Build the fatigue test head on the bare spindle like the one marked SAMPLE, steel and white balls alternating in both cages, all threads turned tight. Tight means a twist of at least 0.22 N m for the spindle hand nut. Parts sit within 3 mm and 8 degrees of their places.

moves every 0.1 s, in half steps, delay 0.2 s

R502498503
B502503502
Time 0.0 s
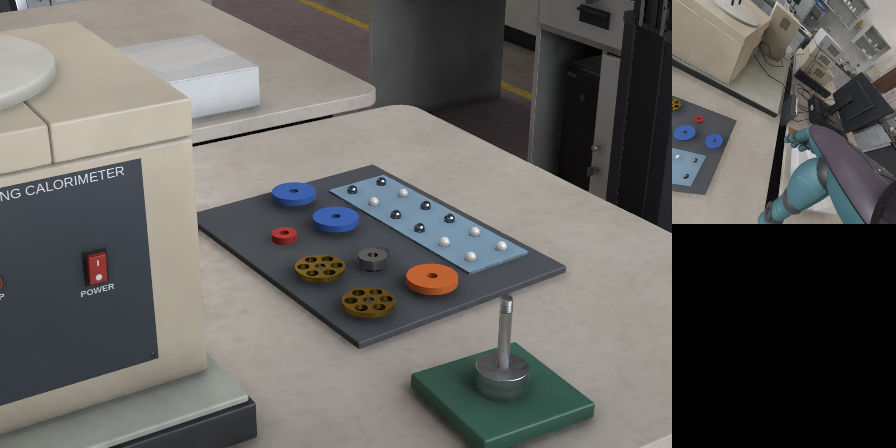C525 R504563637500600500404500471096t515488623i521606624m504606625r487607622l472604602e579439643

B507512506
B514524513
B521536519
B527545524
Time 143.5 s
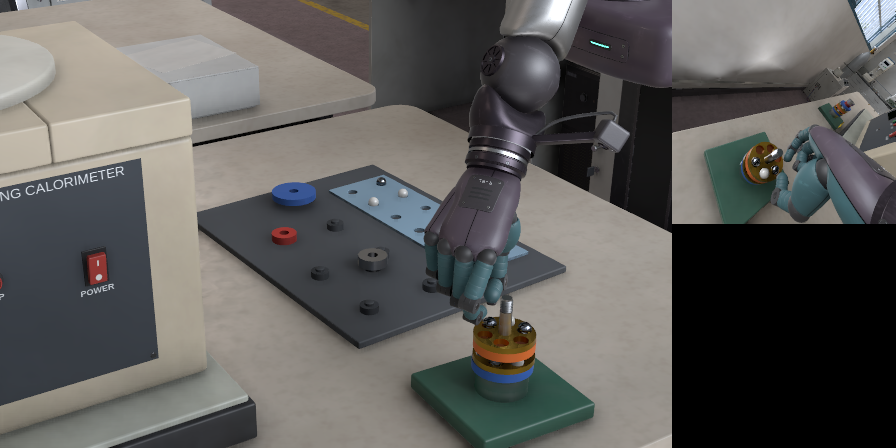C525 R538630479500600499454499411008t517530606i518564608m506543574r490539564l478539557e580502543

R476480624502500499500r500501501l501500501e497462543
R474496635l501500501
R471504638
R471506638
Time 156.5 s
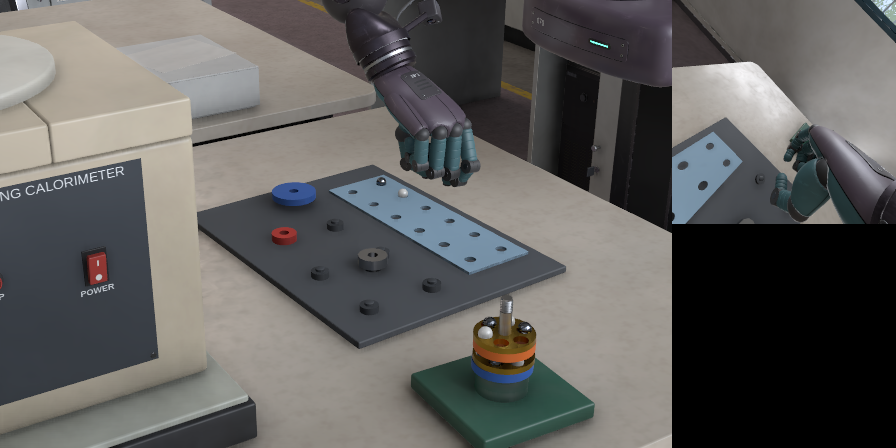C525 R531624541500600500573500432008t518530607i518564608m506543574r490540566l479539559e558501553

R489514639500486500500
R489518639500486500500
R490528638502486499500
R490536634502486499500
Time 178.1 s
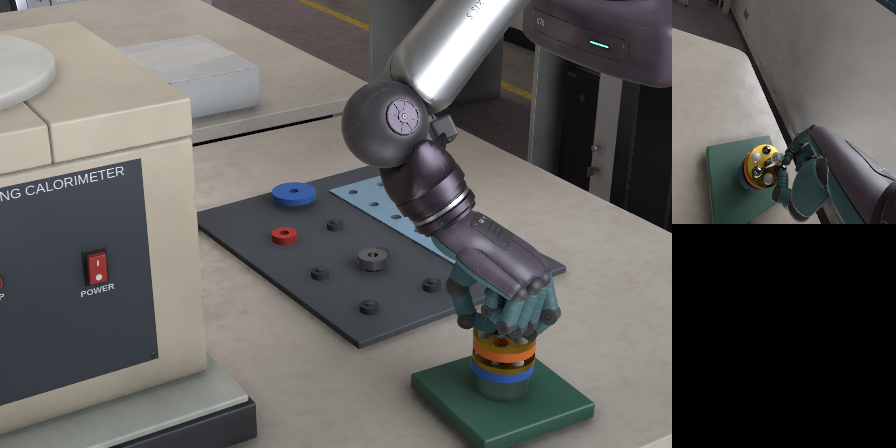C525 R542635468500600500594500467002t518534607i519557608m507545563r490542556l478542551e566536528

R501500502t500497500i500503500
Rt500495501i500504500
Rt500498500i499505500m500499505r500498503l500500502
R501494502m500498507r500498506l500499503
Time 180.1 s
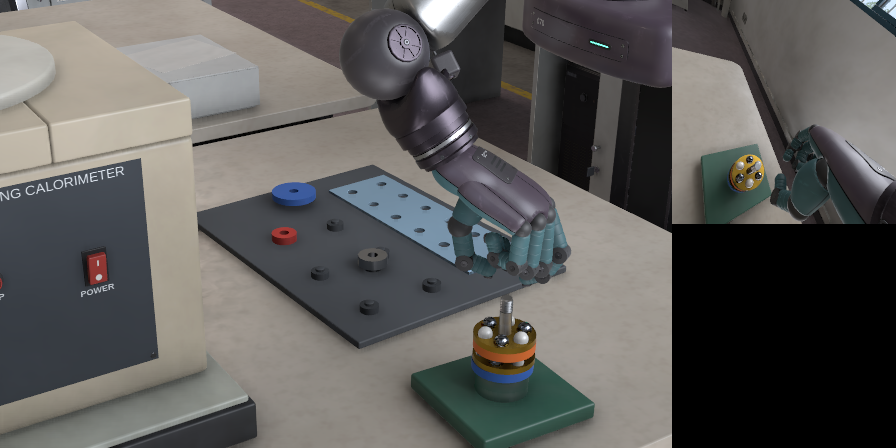C525 R542619467500600500594500467021t518523616i517574620m506544588r490540566l478539560e568527531

Rt498479500i506517499m502545517
Rt498489499i503507499m502527502
Rt499494499m501512500
Rm500507500
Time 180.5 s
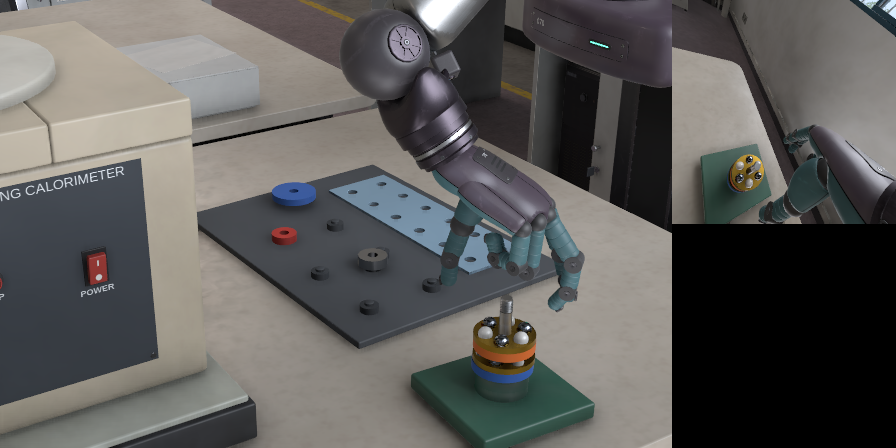C525 R542619467500600500594500467096t515490623i523605624m506601625r490540566l478539560e568527531

hold
R498498508500502500500t500511501i500490501m500493499
R488496532500508500500i500484501m500488499
R476494561500518500500t500515501i500486501m500488500
R462494595499530498500t500508500i500498500
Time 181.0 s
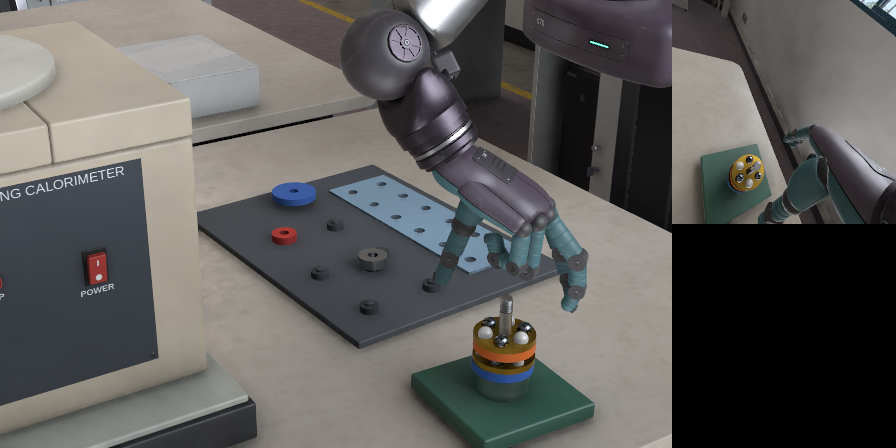C525 R542619468500600500594500466092t515494624i523600625m506602625r490540566l478539560e568526531

R453498617499538498500t500506500i500498500m500497500r500500499e486428545
R447500631500542500500t500503500i500496500m500495500r500500501
R446502636500544500500m500495500r500500501
R445504639500546500500t500504500i501500500m500498500r500500501
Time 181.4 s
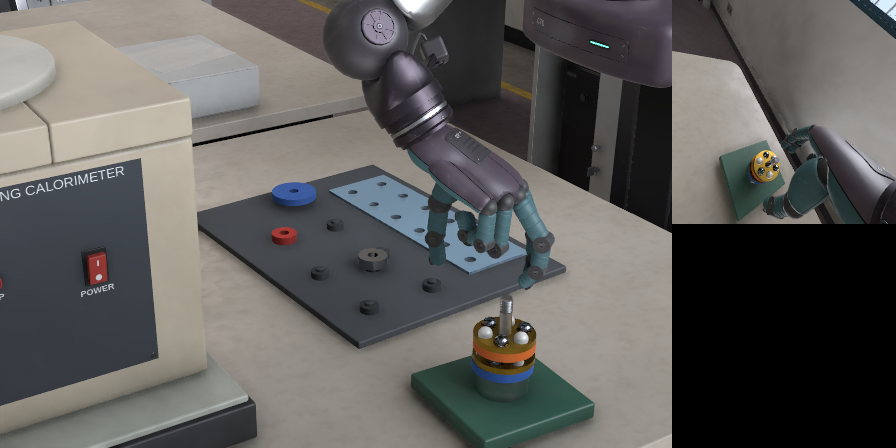C525 R535618482500600500587499451072t515505624i523591625m506593625r490540566l478539560e566515537

R445504639500546500500t500509500i500498500m500497500r500500498l501500498
R445504639500546500500t500502500m500498500r500500499l501500500
R444504637503546501500t500497500i500499500m500499500
R444504637502546499500r500500501l500500501
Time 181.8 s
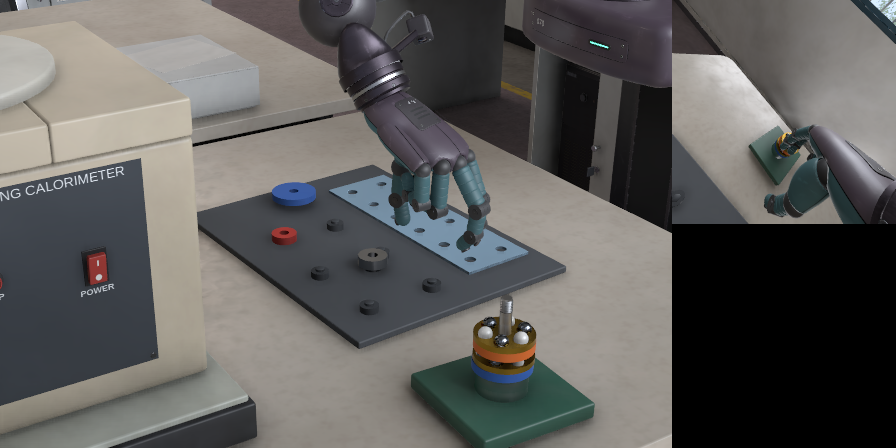C525 R526619505500600499571499430062t515511624i524588625m506588625r490540566l479539559e562507546

R444504637502546499500
R442504638500546500500
R442504638501546502500
R442504638501546502500
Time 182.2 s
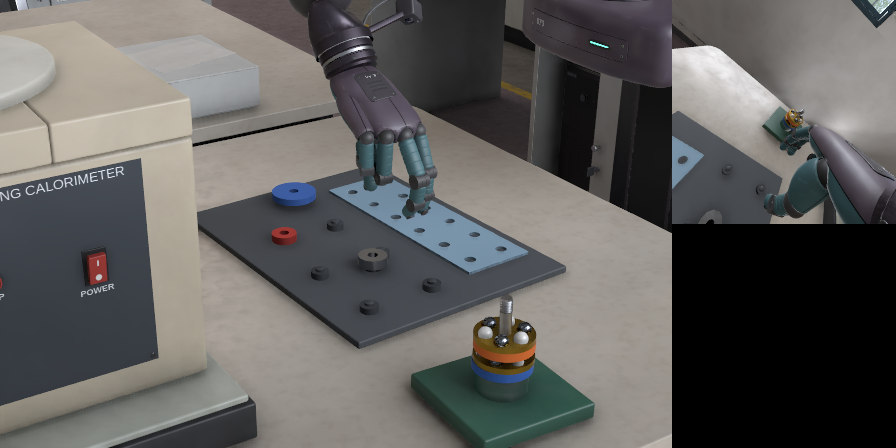C525 R516620527501600500550499414066t515506624i524587625m506588625r490540566l479539559e556503553

R444506637500546500500
R445510639500546500500
R445514639500546500500
R446518636500546500500
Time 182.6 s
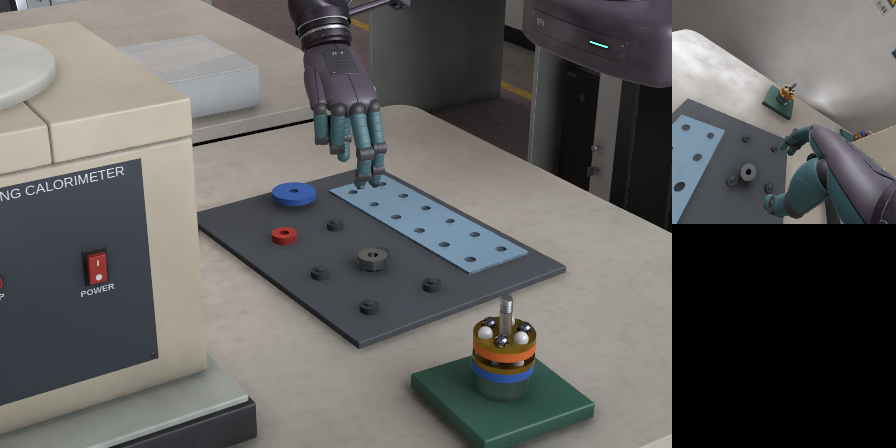C525 R506621550500600500526500403066t515506624i524587625m506588625r490540566l479539560e548502561

R445526634500546500500
R447538631500546500500
R449550627501546502500
R456566608501542502500e429562542
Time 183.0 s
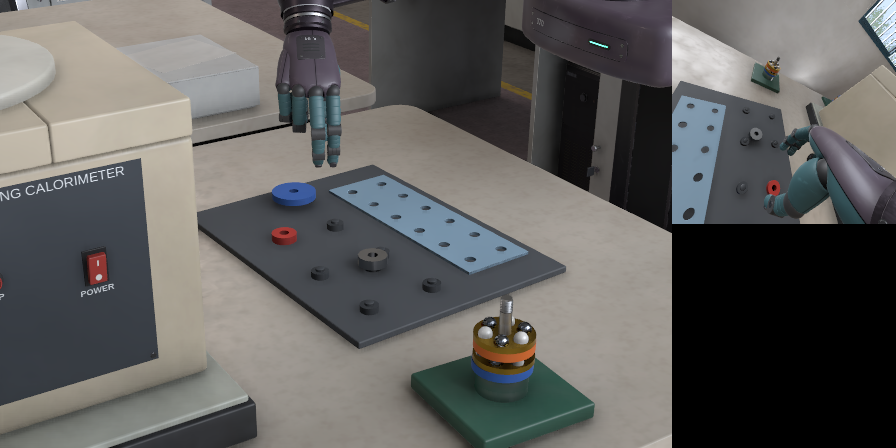C525 R497624572500600499499499400066t515506624i524587625m506588625r490540566l479539560e537506570

R466576587501538502500
R478576558500526500500
R489564534500516500500
R495540515
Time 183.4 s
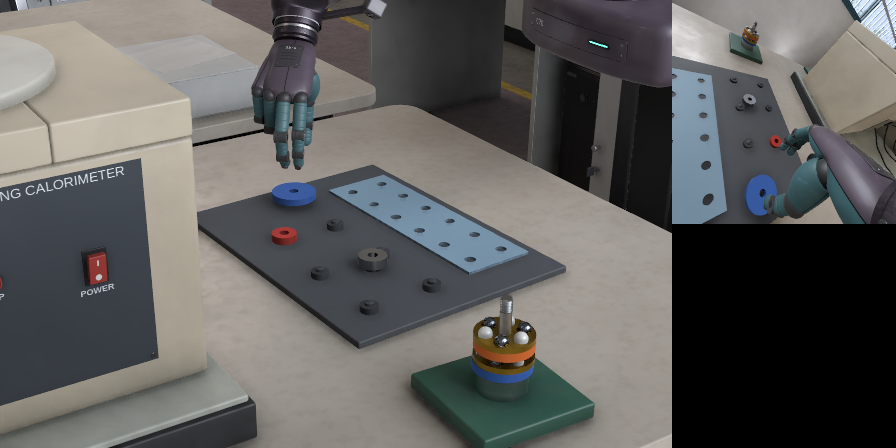C525 R490635589500600500476500403066t515506624i524587625m506588625r490540566l479539560e526516576

R501520504
hold
hold
hold
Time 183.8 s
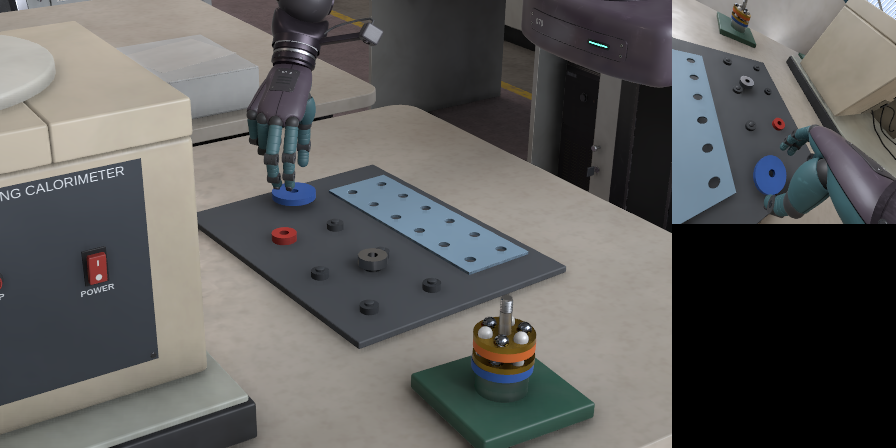C525 R489642592500600500471500404066t515506624i524587625m506588625r490540566l479539560e523520578

hold
hold
hold
R502500499
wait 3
R503510501
R503522501
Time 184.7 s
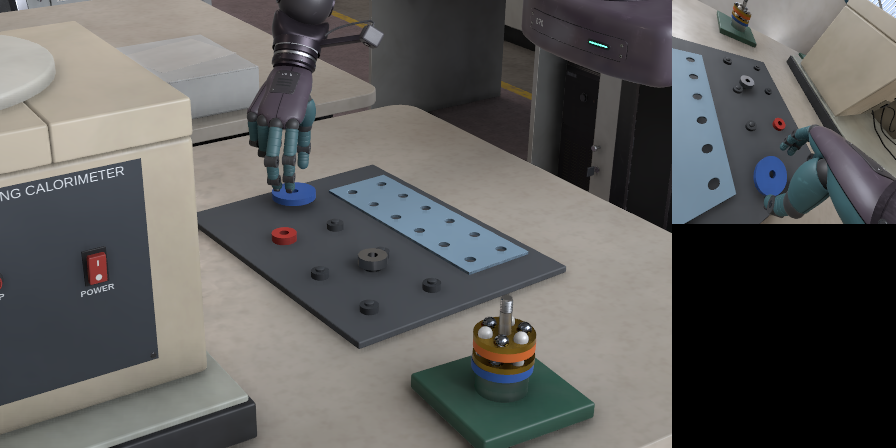C525 R489643592500600500471500404066t515506624i524587625m506588625r490540566l479539560e523520578

R503530501
R501530502t500505500i500495500m500495500
R501524502
R501518502t500505500m500495500
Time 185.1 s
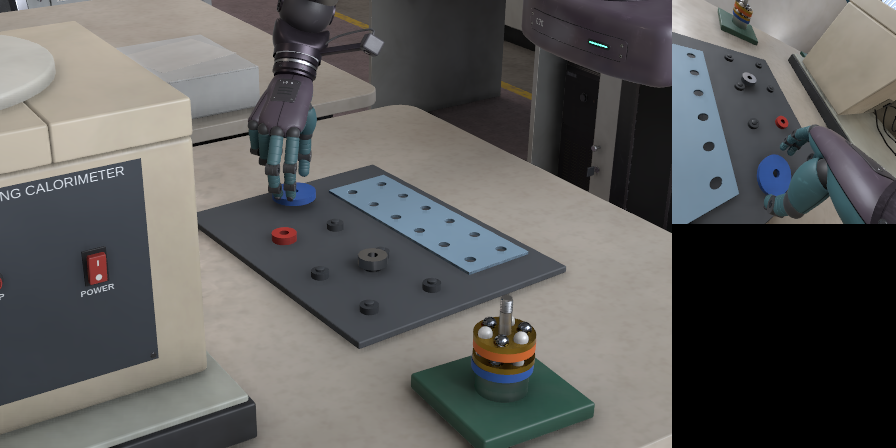C525 R489647592500600500471500404065t515507624i524587625m506587625r490540566l479539560e521523578

R501512502t500504500i500495500m500495500
Rt500504500i500495500m500495500
Rt500504500i500495500m500495500
Rt500501500i500499500m501500500
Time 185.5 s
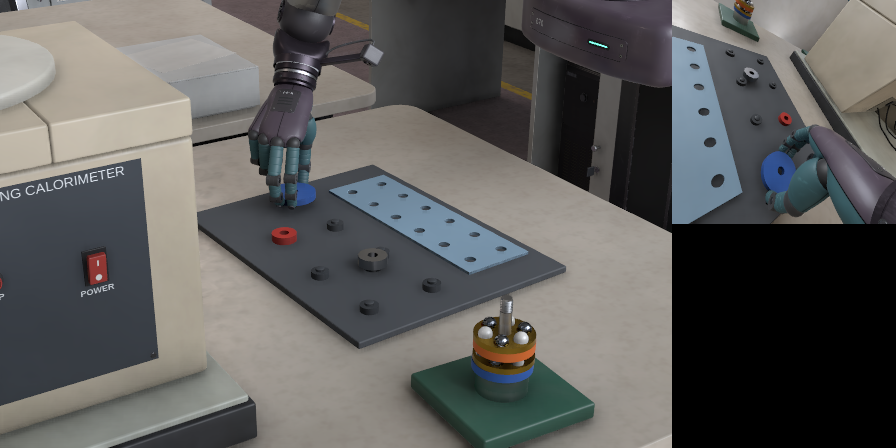C525 R489649592500600500471500404054t515512624i524580626m506580625r490540566l479539560e520526578

Rt500506500i500498500m500498500r500500499l500500499
Rt500512499i499496499m500496499r500500497l500500497
Rt501515498i499494499m500494498
Rr500500497
R501496502t501515498i499492499m500492498r500500497l501501498
R501492502r500500497l501501498
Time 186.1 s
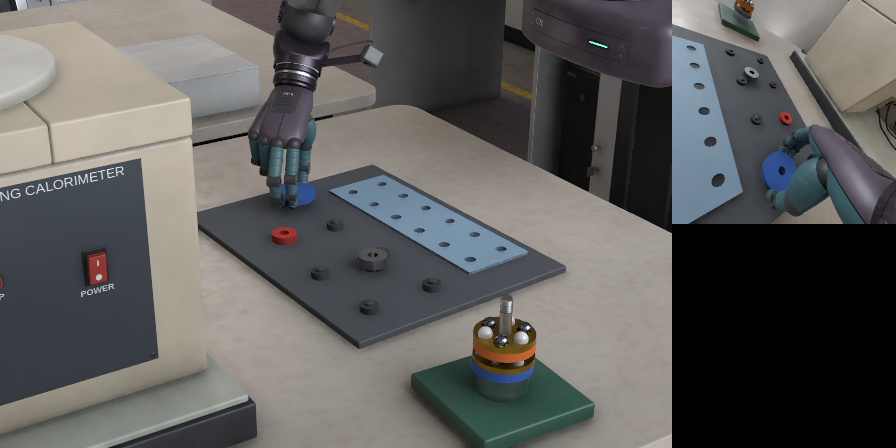C525 R489649592500600500471500404051t515514624i524580625m506580625r490540563l479539557e520526578

R501482502r500500497l501501498
R502472499m500492499r500500497l500500498
R502462499
R503458501r500501497l500500498
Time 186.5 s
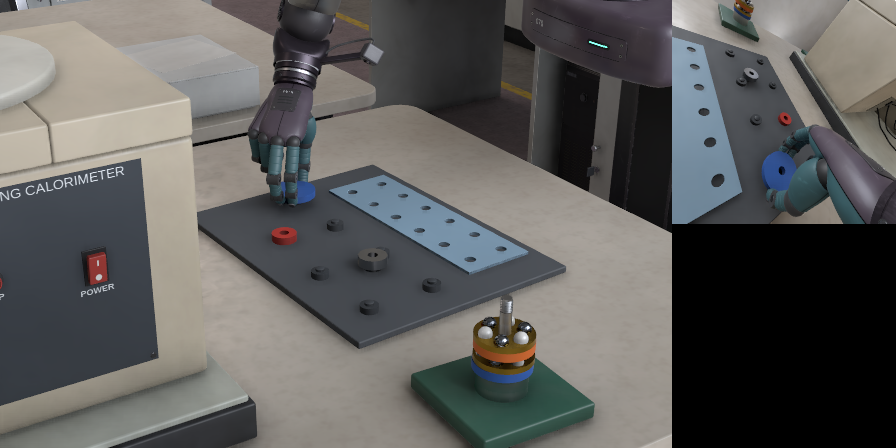C525 R489647592500600500471500404051t515514624i524579625m506579625r490540560l479540554e521524578

R501466502
hold
Rr499501499l500501499
hold
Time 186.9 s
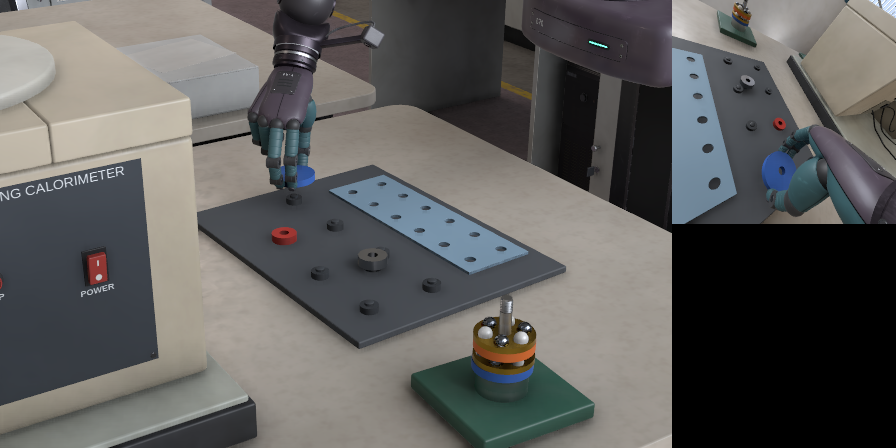C525 R489642592500600500471500404051t515514624i524579625m506579625r491541557l479540552e523520578

hold
R506470494r500502499l500501499
R511442483500498500500
R522416457500494500500
R534412432500490500500
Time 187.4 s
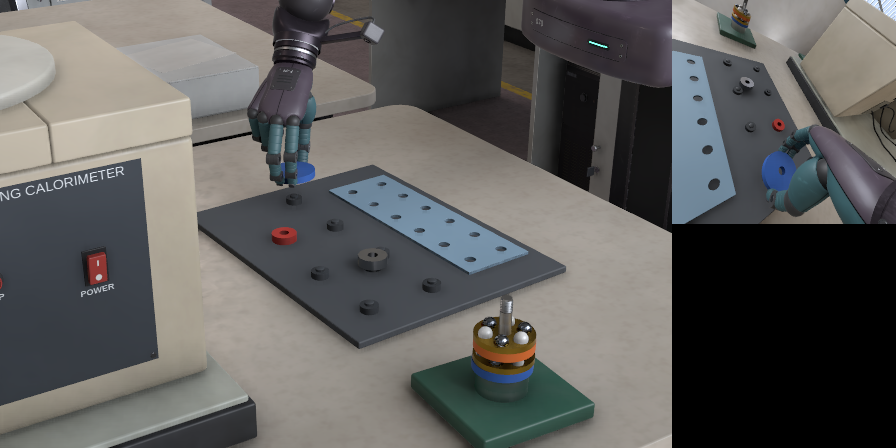C525 R489639591500600500471500404051t515514624i524579625m506579625r490543556l478542551e525517577

R546420405500490500500
R553436388500490500500e591434445
R559452378500488500500
R561464374500488500500
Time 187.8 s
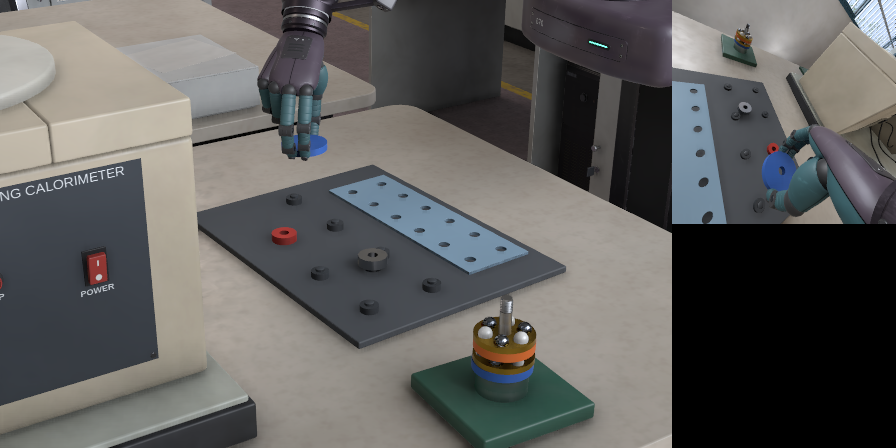C525 R495625577500600500476500403051t515514624i524579625m506579625r490543556l478542551e538504571

R561474371500488500500
R563480370500490500500
R565488369500488500500
R563490370500488500500
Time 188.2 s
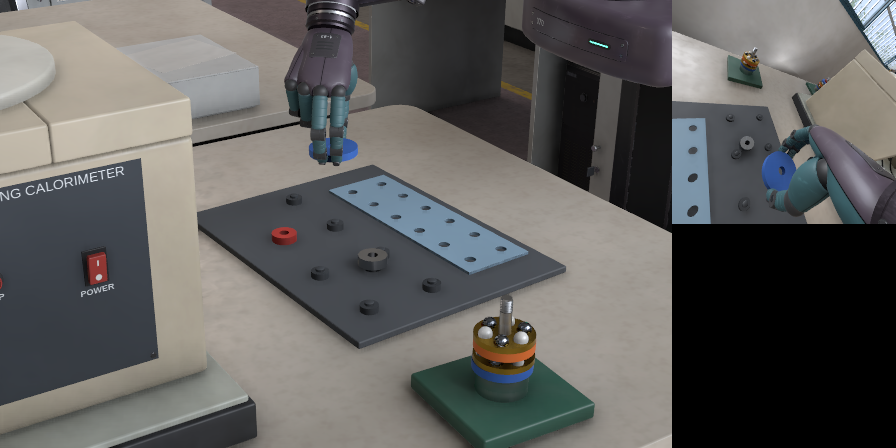C525 R507620553500600500484500401051t515514624i524579625m506579625r490543556l478542551e552497563

R563492370499488498500
R563492370497490499500e560494468
R563492370498490501500
R563492370498490501500
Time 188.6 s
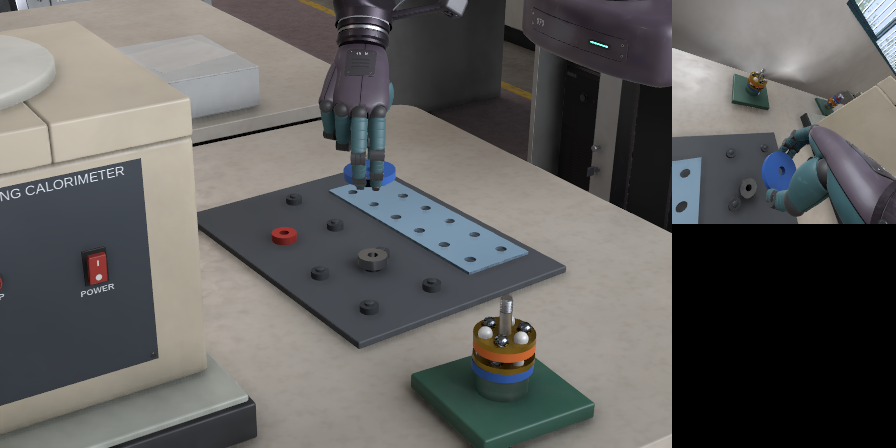C525 R516620534501600500490500401051t515514624i524579625m506579625r490543556l478542551e563494558

R563494370500488500500
R561494371500488500500
R563494370500488500500
R563492370498490501500
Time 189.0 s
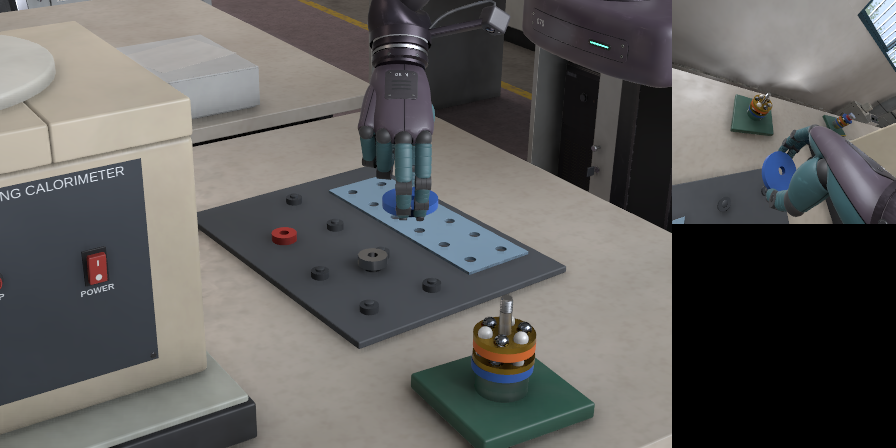C525 R527619509500600501497501400051t515514624i524579625m506579625r490543556l478542551e571495553

R563492370498490501500e542520463
R562494373498490501500e540526459
R557498383498490501500e536530460
R550504398497490499500
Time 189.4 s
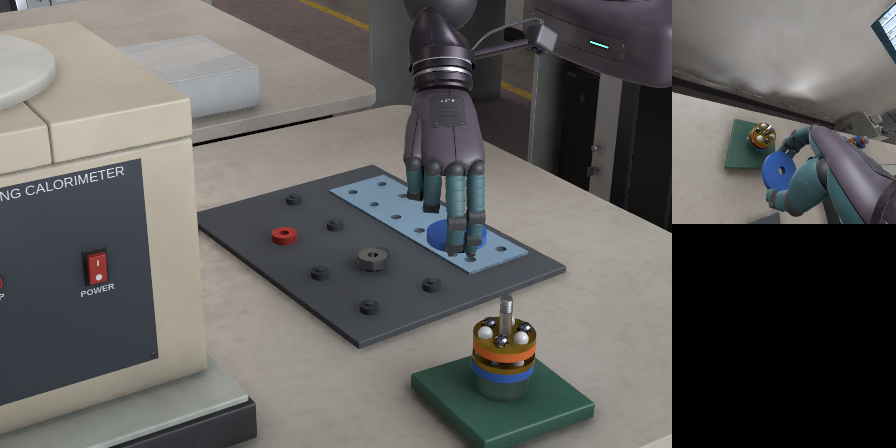C525 R536618490500600501502501400051t515514624i524579625m506579625r490543556l478542551e578498547

R537514425
R526520452
R513516477
hold
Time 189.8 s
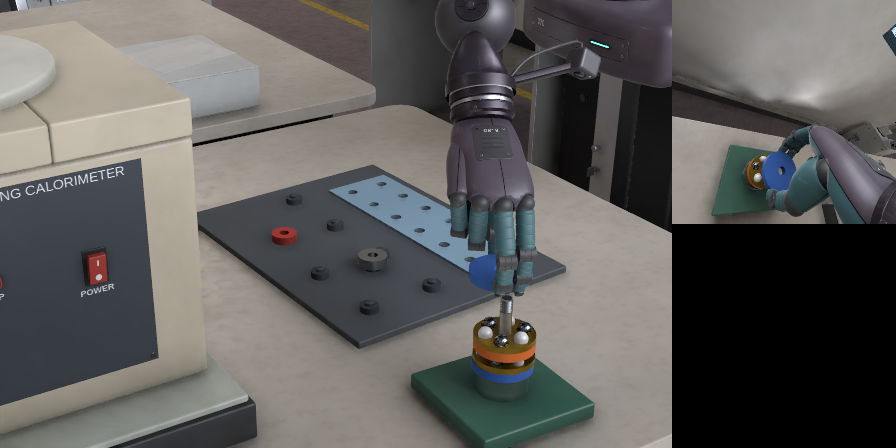C525 R544621475500600500506500400051t515514624i524579625m506579625r490543556l478542551e581503542

hold
hold
hold
hold
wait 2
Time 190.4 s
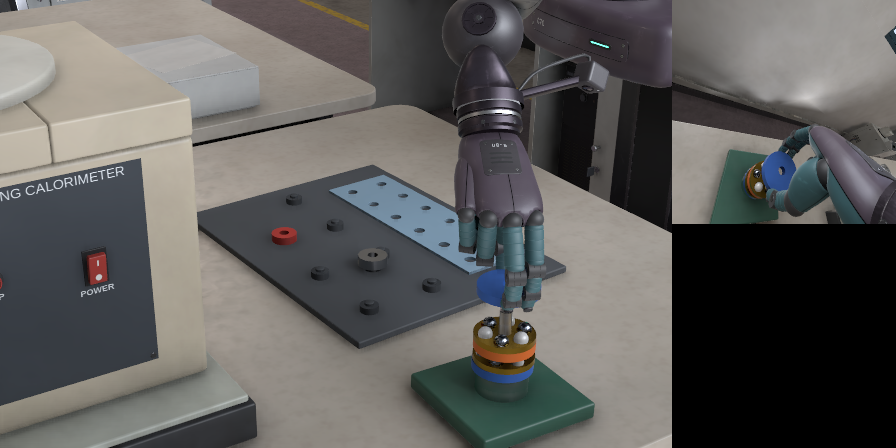C525 R544622474500600500506500400051t515514624i524579625m506579625r490543556l478542551e581504541

R501496504
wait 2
R499500503
R499504503
R499508503
R499510503
R501510504
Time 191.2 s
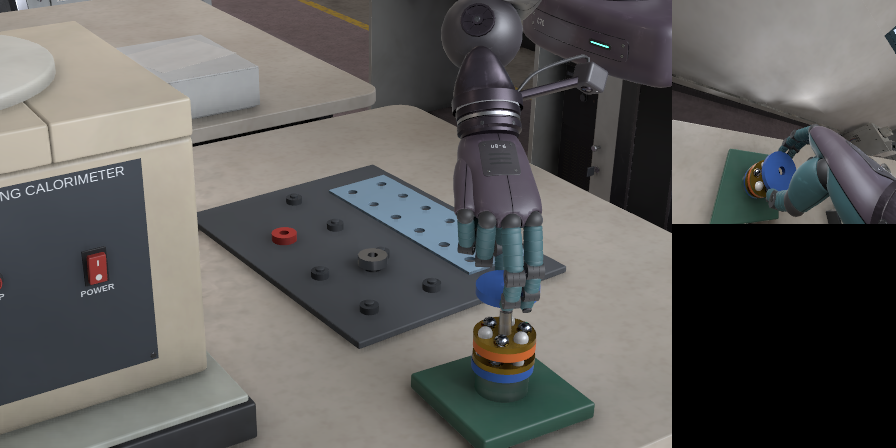C525 R544623474500600500506500400051t515514624i524579625m506579625r490543556l478542551e581504540

R502508503
hold
R501500502
hold
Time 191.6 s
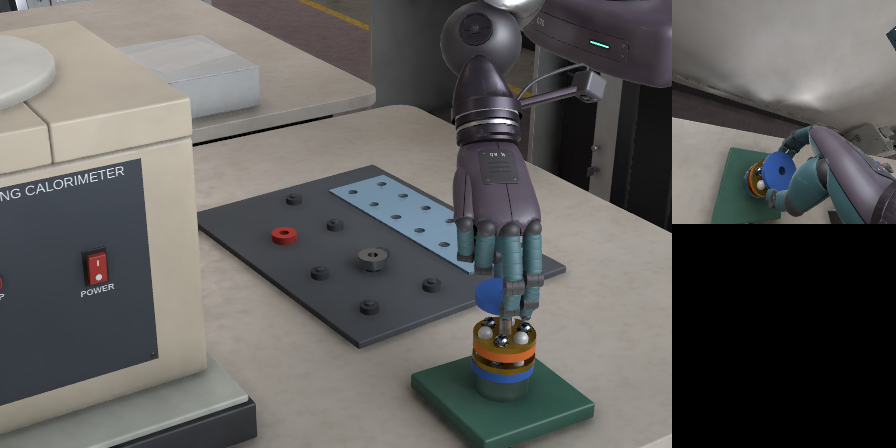C525 R544625474500600500506500400051t515514624i524579625m506579625r490543556l478542551e580505540

hold
R499512503
R499524503
R501532504
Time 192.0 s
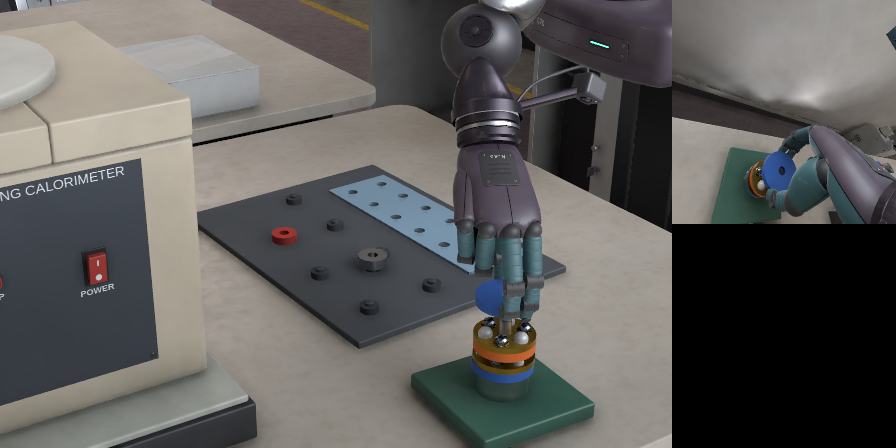C525 R544625474500600500506500400051t515514624i524579625m506579625r490543556l478542551e580506540

R501530504t500511499i500494500m500494499
R501520502t500504500i500498500m500498500
Rt500499500i500501500m500501500
Rt500497500i499503500m500503500
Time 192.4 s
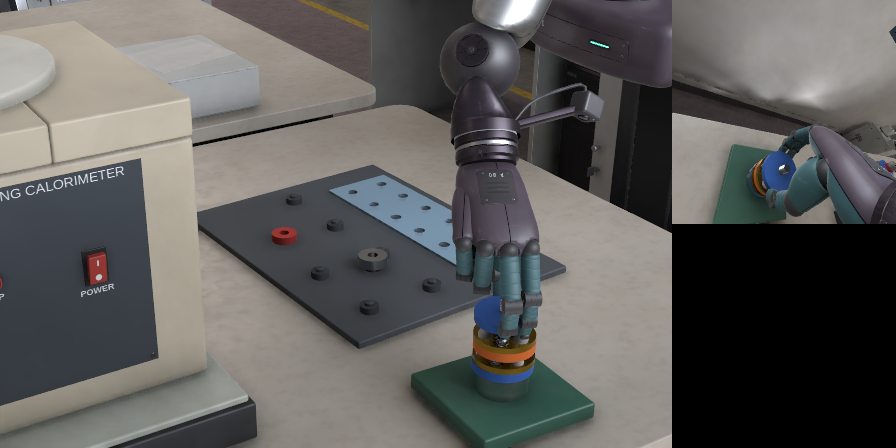C525 R544630474500600500506500400051t515513624i524580625m506580625r490543556l478542551e579509538

R502498503t500495500i500505500m500505500
Rt500493500i500507500m500507500r500498504l501498502
Rt500495500i500505500m500505500r500499504l500499503
Rt500498500i500502500m500502500r500498507l500499504
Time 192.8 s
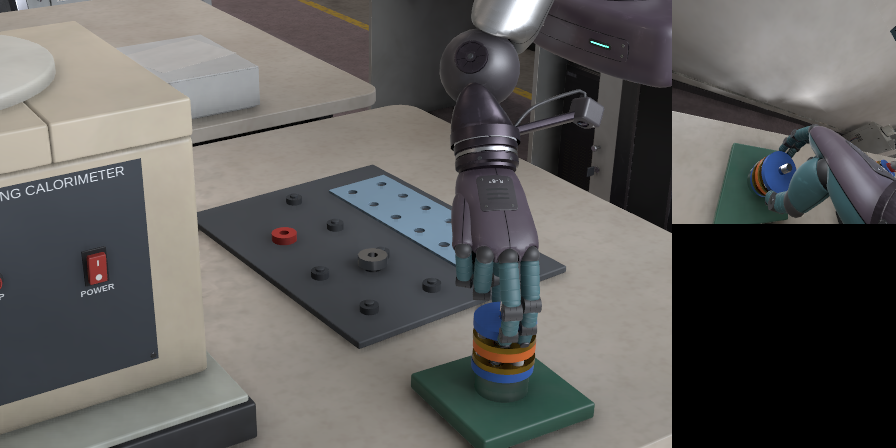C525 R544631474500600500506500400061t515508625i524585625m506585626r490543556l478542551e578509537

Rl500499503
R499484503t500512500i500488500m500488500r500499506l501498506
R499458503
R491436515500506500500t500511500i500489500m500489500
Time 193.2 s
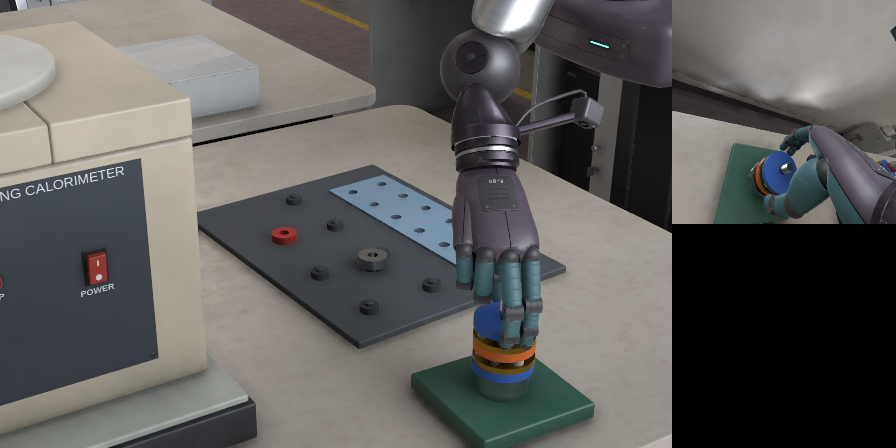C525 R544630474500600500506500400055t515511625i524581626m506581626r490540565l479539558e579509537

R475428543501514502500t500501500i500499500m500498500
R456442575501524502500t500506499i500496500m500496499r500500498l500500499
R439468600500532500500t500502500i500499500m500499500r500499500l500501500
R430490613502536499500t500503499i500497499m500497499r500500499e483470533
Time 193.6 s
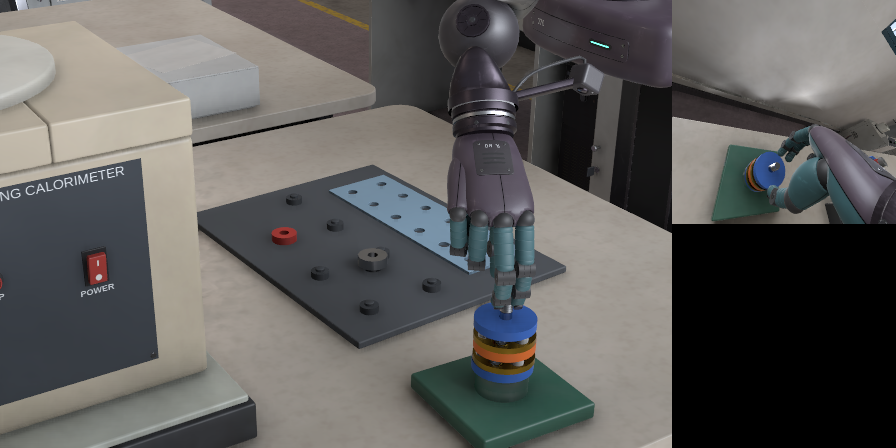C525 R541620479500600500500500400043t515517625i524576626m506575626r490540566l479539559e580501543

R427502618502538499500t499500500i500500499m500501500r500500501l500500501e480480525
R427504618500538500500i500501500e478486521
R426506620500538500500m500501500e475490521
R426506620500538500500e472492519
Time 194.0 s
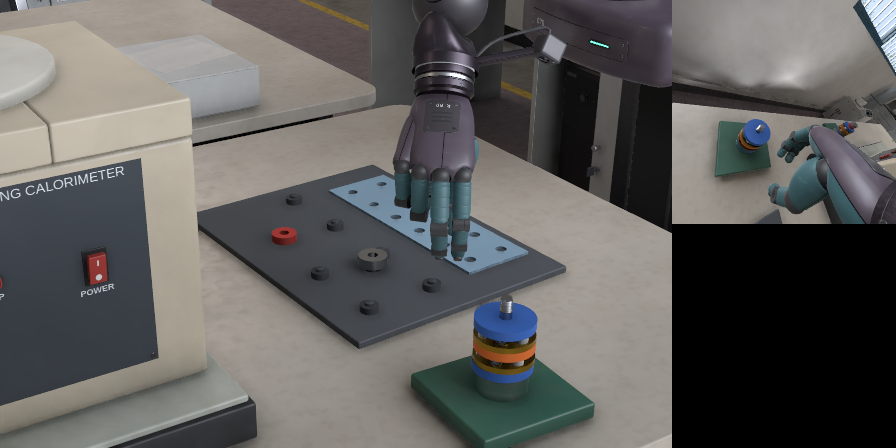C525 R529619498500600500479500402039t515520624i524574625m506574625r490540566l479539560e577496549

R424506622500538500500i500499500e469496515
R426506620500538500500i500499500e467500512
R426506620500538500500
R426510620501538502500
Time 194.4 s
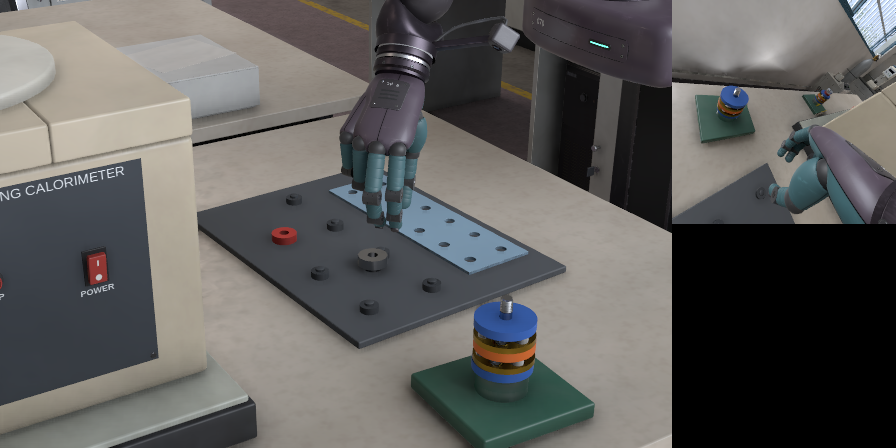C525 R516621517500600500458500409039t515520624i524574625m506574625r490540566l478539560e572496552

R428512619501538502500
R428518619500540500500e450522504
R428524617500540500500e445530500
R430536615500540500500e437542496
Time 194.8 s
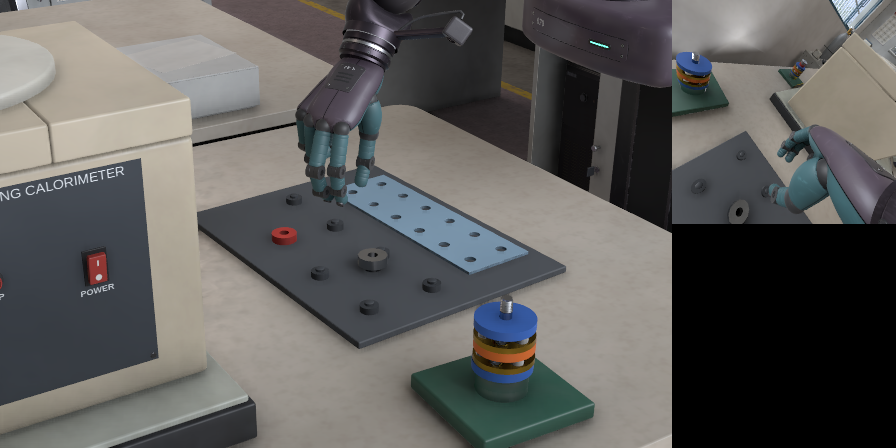C525 R504623537500600500439500421039t515520624i524574625m506574625r490540566l478539560e565497553

R432548612501538502500e431552493
R439560600500536500500e427566488
R450572583500534500500
R463576560500528500500
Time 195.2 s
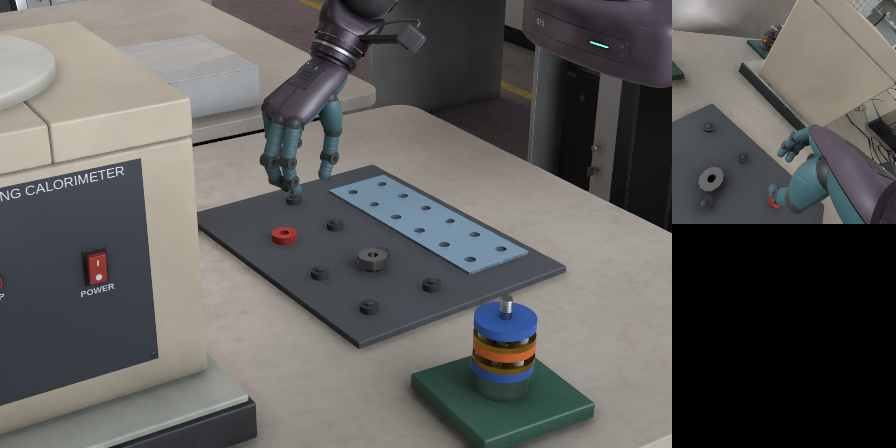C525 R492630555500600500423500436039t515520624i524574625m506574625r490540566l478539560e554505552

R478570539501518502500
R490552521501510502500
R498530508
hold
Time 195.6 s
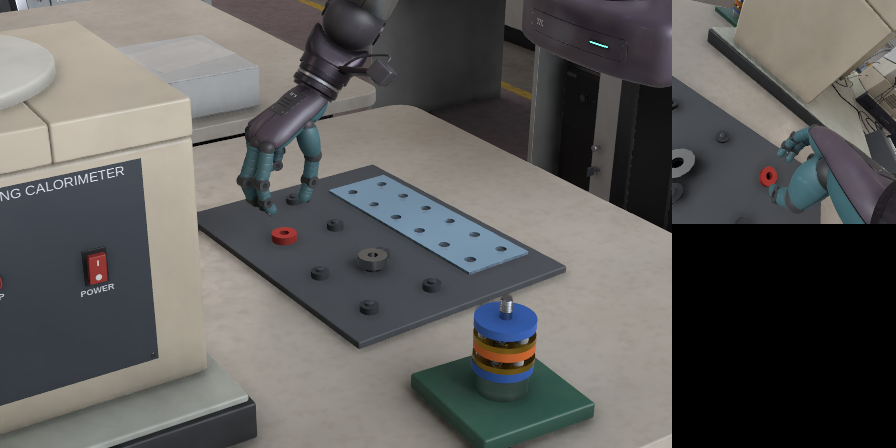C525 R487642563500600500416500446039t515520624i524574625m506574625r490540566l478539560e545517549

hold
hold
hold
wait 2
R500498500
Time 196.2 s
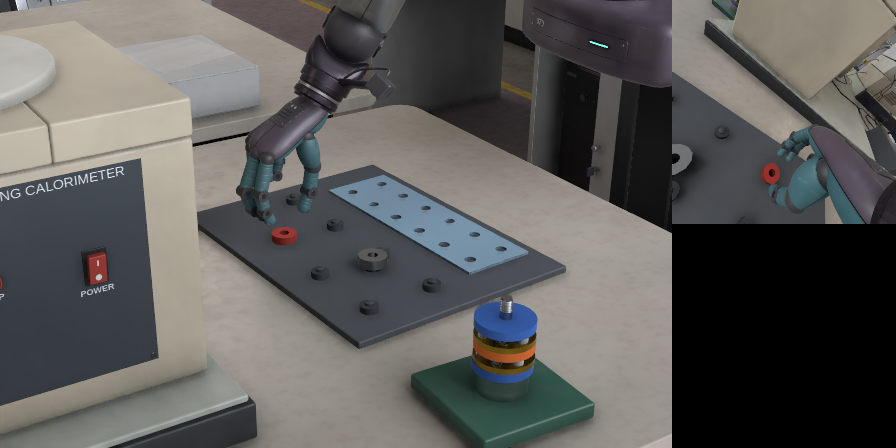C525 R487643563500600500415500447039t515520624i524574625m506574625r490540566l478539560e545518549

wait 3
R501512502
R501524502
R502532503
R501530502t500505500i500495500m500496500e491534487
R501524502
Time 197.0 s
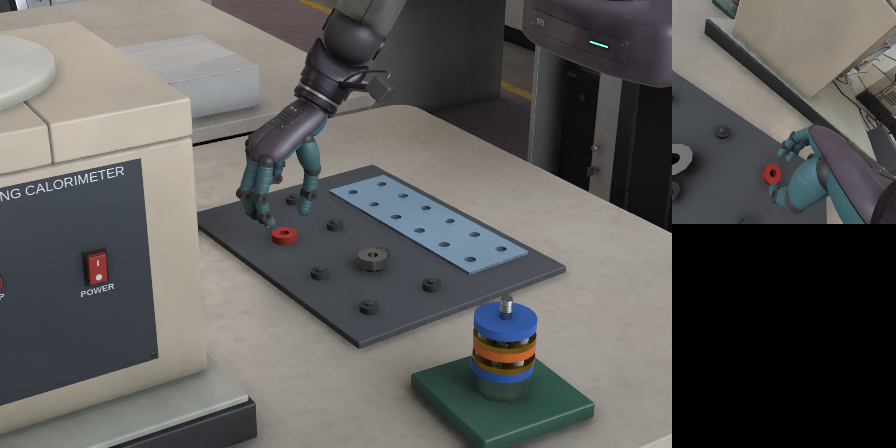C525 R487646563500600500415500447039t515520624i524574625m506574625r490540566l478539560e543521548

R501518502i500495500m500496500
R499512503t500504500i500495500m500496500
Ri500495500m500496500
Rt500504500i500495500m500496500
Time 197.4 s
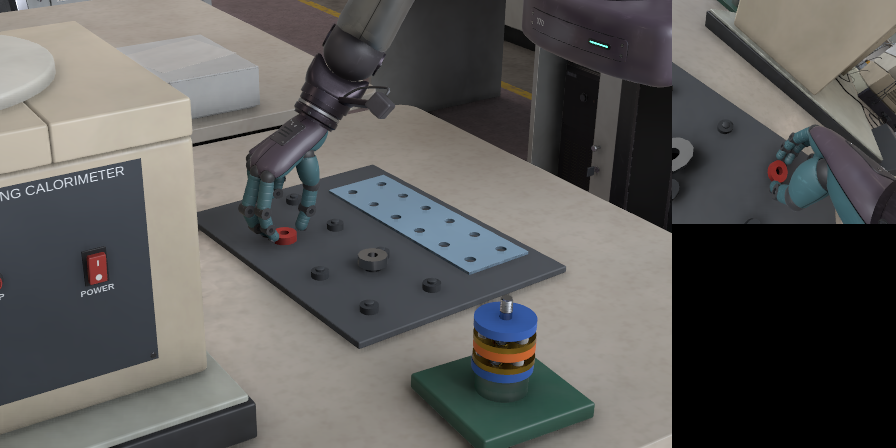C525 R487650563500600500415500447030t515525624i524568625m506570625r490540566l478539560e543525546

Rt500501500i500499500m500501500
Rt501505499i499498499m500499499r500500499l500500499
Rt501510498i499496499m500497499r500500497l501500497
Rt501511497i499495498m500495498
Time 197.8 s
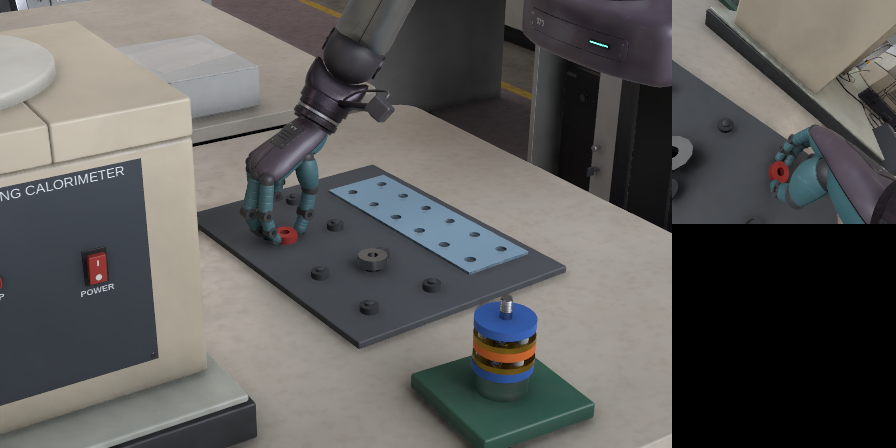C525 R487650563500600500415500447027t515526624i524566626m506568625r490540566l478539560e542525546

Rr500500497
R501496502t501511498i499494499m500495499r500500497l501500497
R501492502t501511498i499494499
R501484502r500500497
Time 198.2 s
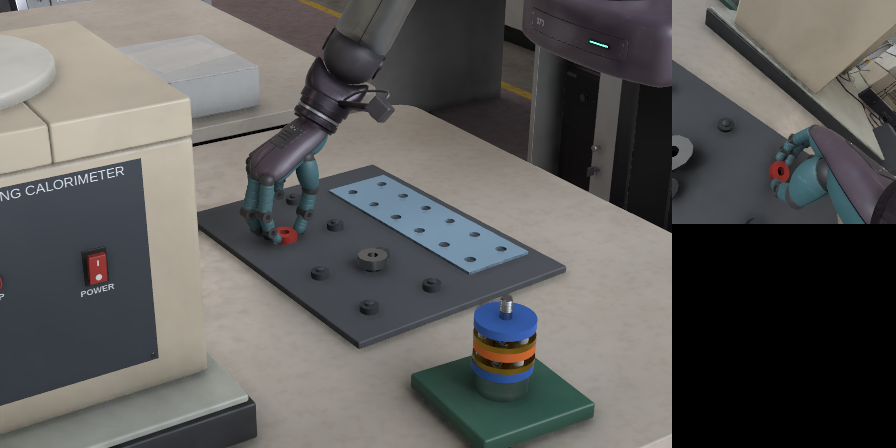C525 R487650563500600500415500447025t515527624i524566625m506567625r490540562l479539556e542525546

R501474502r500500497l500500498
R501464502
R501458502m500495498r500501498l500500498
R501468502
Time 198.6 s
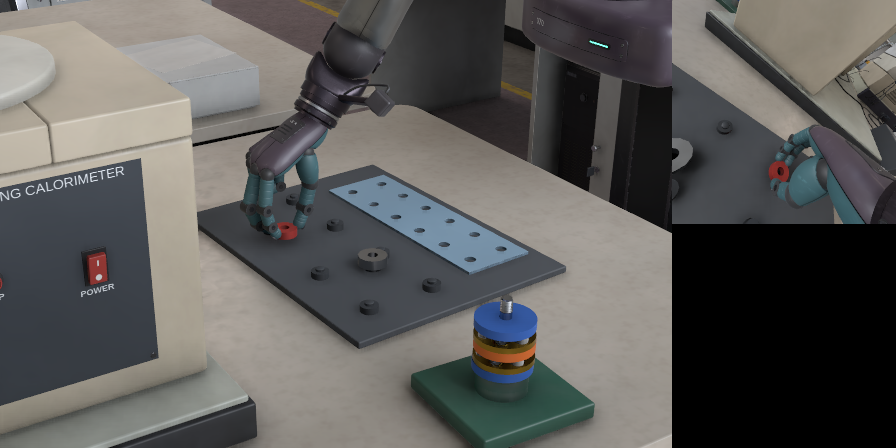C525 R487647563500600500415500447024t515527624i524566625m506567625r490540559l479539554e543522547

hold
Rr499501499l500501499
hold
hold
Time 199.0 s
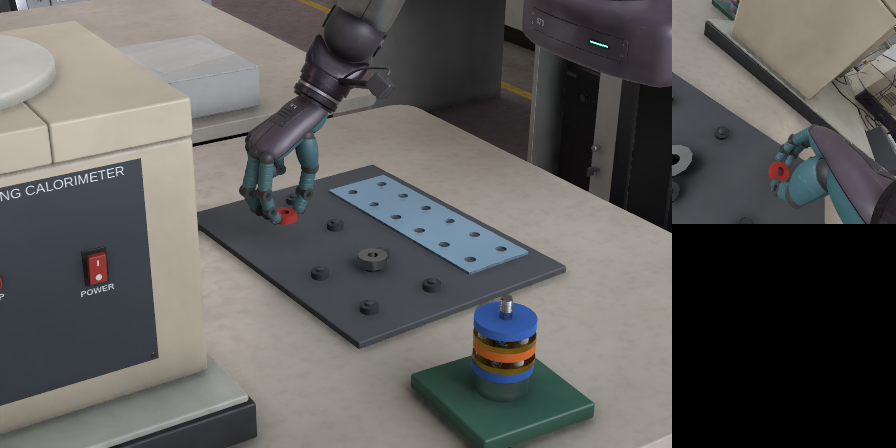C525 R487643563500600500415500447024t515527624i524566625m506567625r490541557l479540552e545518549

R505470497r500501499l500501499e516474506
R510440489e535444513
R523414466e561416517
R538408441e581406518
R555416416e597412513
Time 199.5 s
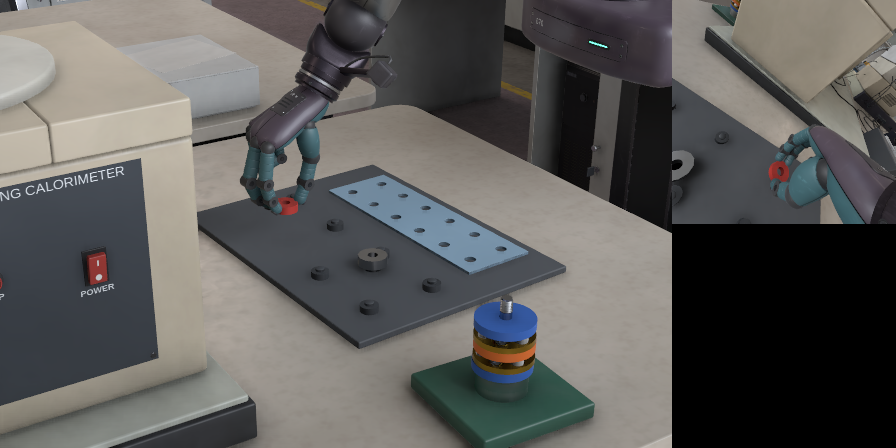C525 R488636561500600500415500447024t515527624i524565625m506567625r490542556l478541551e549511550

R566430399e602426510
R573448390e601444501
R577460385e596460497
R580472381e592474490
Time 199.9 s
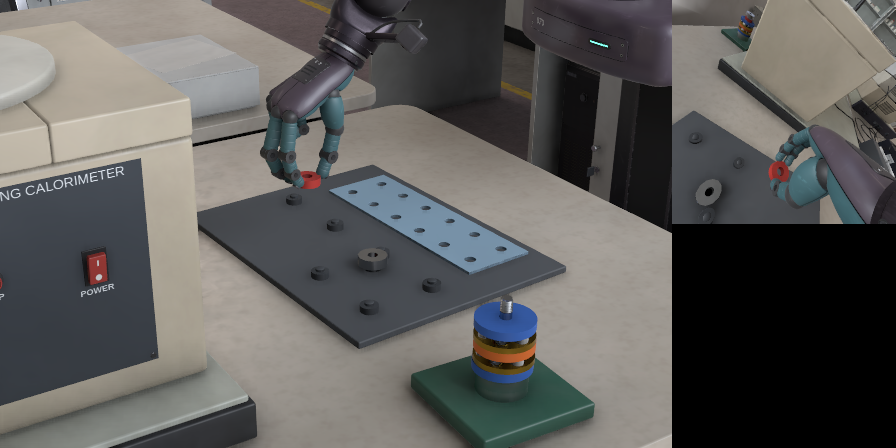C525 R499623543500600500415500447024t515527624i524565625m506567625r490542556l478541551e566498552

R578480379e587486486
R578486379e579496482
R578490379e575502479
R580492378e571506480
